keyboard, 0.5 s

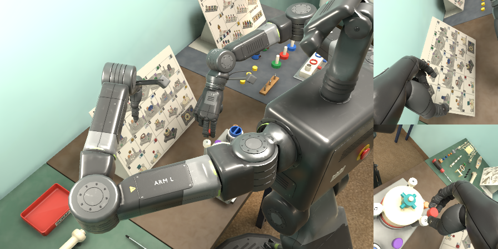R 85 920 852, 0 100 -2, -34 -2 -94, 13, tips 15 33 124, 25 61 126, 6 61 125, -10 42 56, -22 42 51. L -137 787 818, 0 100 1, 0 1 -100, 41, tips 15 -9 124, 15 -85 126, 6 -43 74, -10 -40 66, -21 -39 59. Base. Camera 1927, 0 72 69, 100 -1 0

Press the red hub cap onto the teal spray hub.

R> d36 f12 s28 x13
